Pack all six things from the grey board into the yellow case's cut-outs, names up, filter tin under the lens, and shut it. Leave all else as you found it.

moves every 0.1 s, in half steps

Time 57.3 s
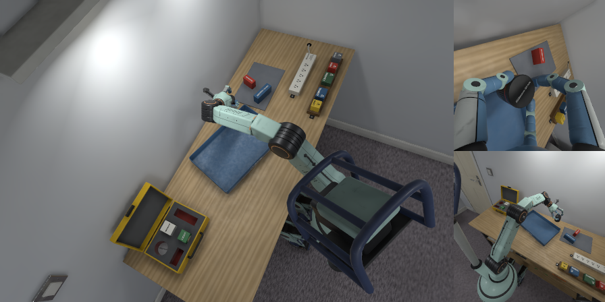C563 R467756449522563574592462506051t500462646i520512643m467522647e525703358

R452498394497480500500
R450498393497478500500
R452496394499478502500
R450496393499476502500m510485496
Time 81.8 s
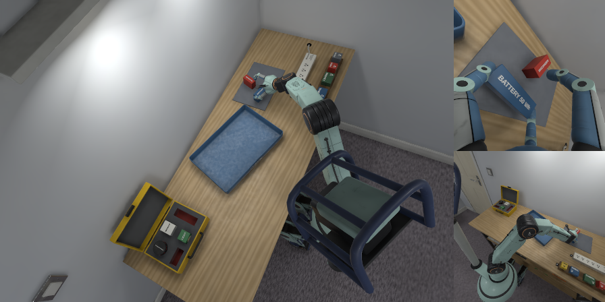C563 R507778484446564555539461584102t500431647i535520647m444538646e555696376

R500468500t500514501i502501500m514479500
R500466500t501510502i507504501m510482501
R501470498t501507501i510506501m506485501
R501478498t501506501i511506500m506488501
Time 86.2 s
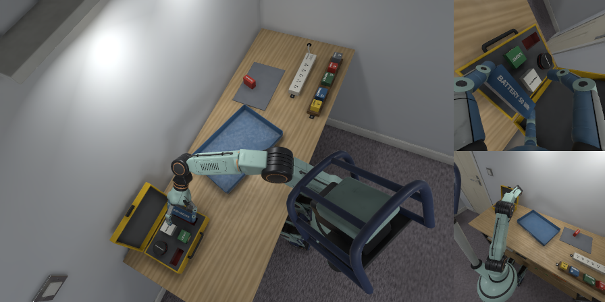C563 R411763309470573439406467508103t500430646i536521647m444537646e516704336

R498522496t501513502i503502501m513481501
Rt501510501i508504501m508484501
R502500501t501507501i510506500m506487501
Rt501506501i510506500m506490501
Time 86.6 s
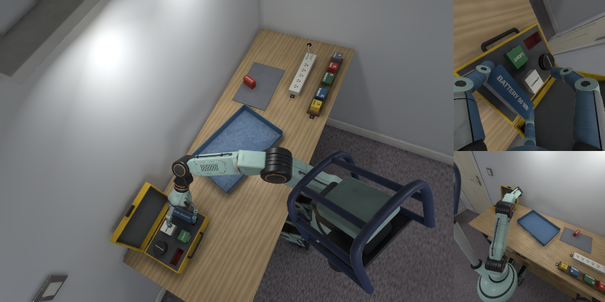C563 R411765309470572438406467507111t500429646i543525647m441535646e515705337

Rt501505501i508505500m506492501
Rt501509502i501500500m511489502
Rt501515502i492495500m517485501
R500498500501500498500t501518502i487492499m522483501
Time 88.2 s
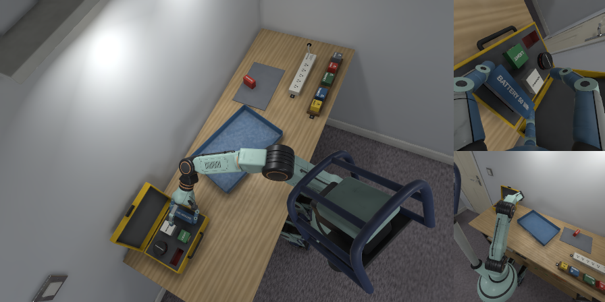C563 R411769310464565433409461512105t500430647i538522647m443536646e516703338

R502508501m519480500
R500510500t501516501i499499500m517480500
R500510500t501513502i504502501m513481501
R500510500t501510501i508505501m508484501
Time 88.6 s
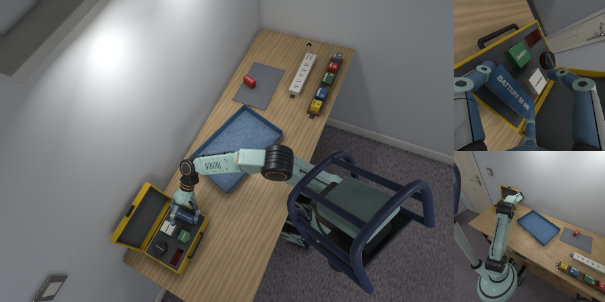C563 R411771310464565433409461512105t500430646i537522647m443536646e516704338

R502508501t501507501i510506500m506488501
R502508501t501506501i510506500m506490501
R500510500t501505501i508504500m507492501
R500510500t501510502i501500500m511489501
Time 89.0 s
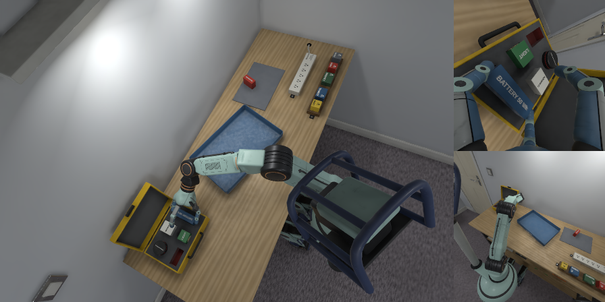C563 R411774310463565433409461512115t500428646i548528648m440535646e515705339

R502510501t501515502i492495500m517485501
R502510501t501519502i487493499m522483501
R502510501t501518502i489494499
Rt501517502m520481501
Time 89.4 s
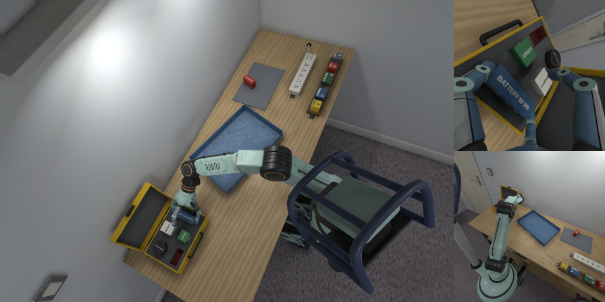C563 R411776310464565433409461512104t500431647i537521647m443537646e515705339

R500500500t501516502i498499500m518480501
Rt501513502i503502501m513481501
Rt501510501i508504501m509484501
R500500500t501507501i506504500m506489501
Rt500503501i499500500m503497501
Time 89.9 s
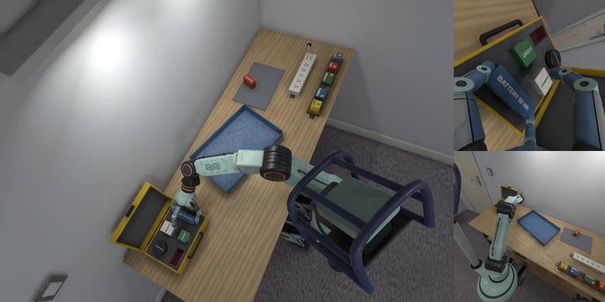C563 R411776310464565433409461512109t500430646i541524647m441536646e514705339

R500498497t500499500i496498499m501501500
R500494497t500497500i498498499m499502500
R498488499t500495499i502501499m498503500
R502480501t500486499i523513500m488506500
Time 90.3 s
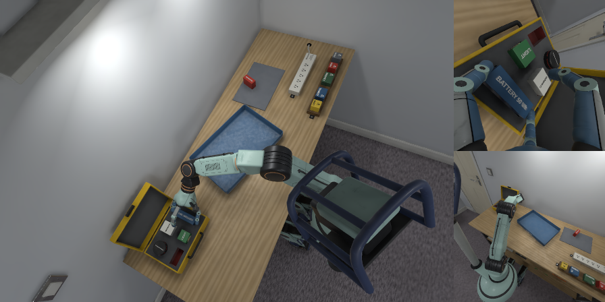C563 R411775309464565433409461512111t500427646i539522646m440538646e515705338

R503472503t500493500i529517500m489504500
R502466504t500498501m492501501
R501466506t500504501m501497501
R502480504t500503500m504496500
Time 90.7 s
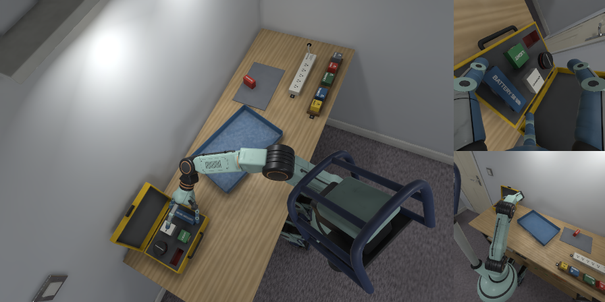C563 R412768310463565433409461512142t500420647i567538647m429542646e517703338

Rt500502500m504497500
hold
hold
R511500524500504500500t500512500i490494500m510494500
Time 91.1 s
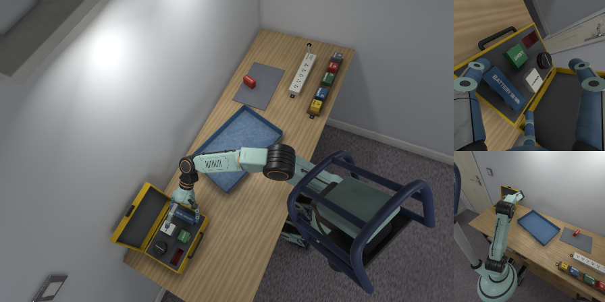C563 R412767311463565434409461512139t500422647i567539647m433539647e517703338

R523500552500508500500
R534498579499514502500t500510500i490494500m510494500
R542498595499520502500t500506500i490495500m510494500
R547498604500522500500t500505500i490494500m510494500
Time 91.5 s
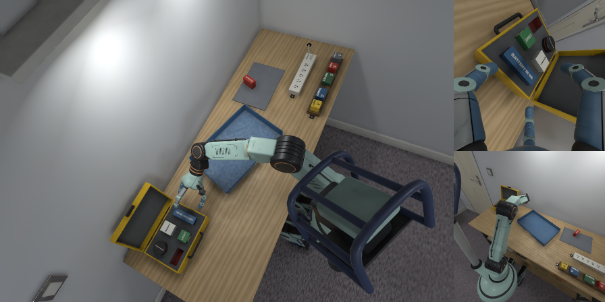C563 R420767329455564438411460524109t500436647i554531647m447531647e524698343

R547498607500524500500t500505500i490494500m510494500
R547498607500528500500t500506500i490494500m510494500
R549498609502530501500t500507500i490494500m510494500
R549498609502530501500t500508500i490494500m510494500
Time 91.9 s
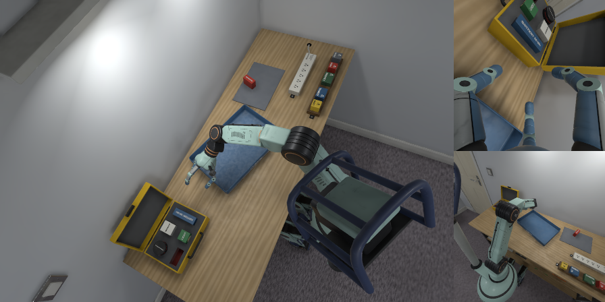C563 R430766354442563449419459542086t500443647i542524647m459524647e534692347

R547500607500532500500t500509500i490494500m510494500
R546500606500534500500t500509500i496498500m504498500
R547500604500534500500t500509500i495498500m505498500
R548498606502534501500t500511500i497498500m503498500
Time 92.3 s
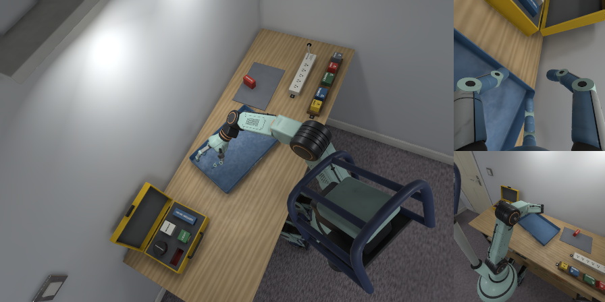C563 R440766378430563465432459561068t500454647i535520647m466520647e542688350

R547500607502536501500t500501499i496498499m504498499
R547500604500536500500t500505499i490494498m510494498
R546498606500536500500t500502500i498499500m502499500
R546498606502536501500t500509499i494496498m506496498
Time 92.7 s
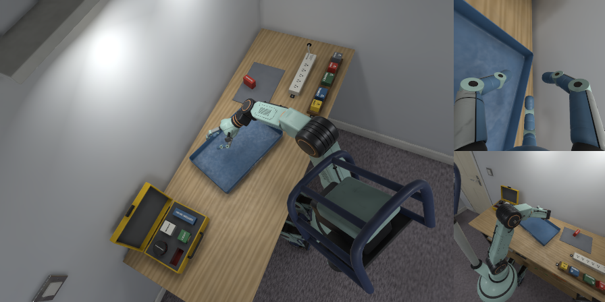C563 R450766402423562485452459577055t500460646i529517646m472516646e547687352

R546500606502538501500t500504500i504502501m495502501
R546500606500538500500m496502501
R546500606499538502500
R546498606500538503500
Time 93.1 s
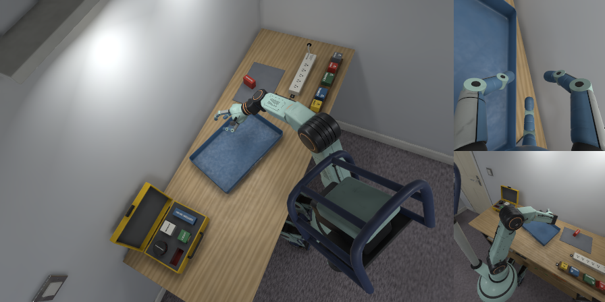C563 R460766427421561507476459588057t500463646i532518647m468518647e549687356

R546498606502538501500
R546500606502536501500
R544500608502536501500
R544500608500536500500
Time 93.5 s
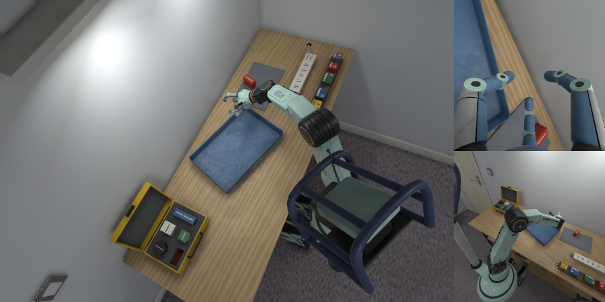C563 R470765451425560528501459591058t500463646i532518647m468518647e550690362

R544500605500534500500
R544498605502532501500
R543498609502532501500
R542500608502530501500
